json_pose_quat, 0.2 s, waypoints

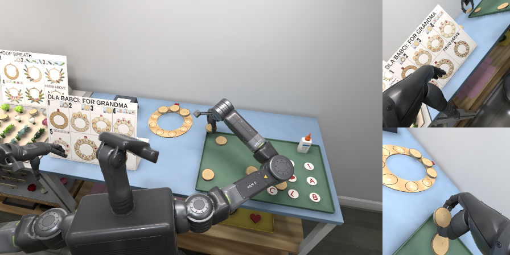R 556 -349 63, 0 0 -100, 100 1 0, 50, tips 15 14 125, 24 79 126, 6 78 125, -10 43 56, -22 42 51. L 340 308 146, 3 -3 -100, -79 61 -4, 96, tips 15 12 123, 21 -106 124, 4 -106 125, -13 -107 122, -28 -104 102. Base. Camera -246 -168 880, 70 -7 -71, -11 -99 -1
{"right": {"position": [0.556, -0.349, 0.063], "rotation": [0.002, -0.704, -0.710, 0.002], "gripper": 0.050, "thumb": [0.015, 0.014, 0.125], "index": [0.024, 0.079, 0.126], "middle": [0.006, 0.078, 0.125], "ring": [-0.010, 0.043, 0.056], "little": [-0.022, 0.042, 0.051]}, "left": {"position": [0.340, 0.308, 0.146], "rotation": [0.007, -0.444, 0.896, -0.019], "gripper": 0.096, "thumb": [0.015, 0.012, 0.123], "index": [0.021, -0.106, 0.124], "middle": [0.004, -0.106, 0.125], "ring": [-0.013, -0.107, 0.122], "little": [-0.028, -0.104, 0.102]}, "base": [0.000, 0.000, 0.000]}

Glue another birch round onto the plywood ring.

{"right": {"position": [0.596, -0.283, 0.064], "rotation": [0.000, -0.697, -0.717, 0.000], "gripper": 0.035, "thumb": [0.016, 0.026, 0.123], "index": [0.023, 0.073, 0.125], "middle": [0.006, 0.073, 0.124], "ring": [-0.010, 0.043, 0.055], "little": [-0.021, 0.042, 0.051]}, "left": {"position": [0.339, 0.309, 0.146], "rotation": [0.008, -0.444, 0.896, -0.022]}}
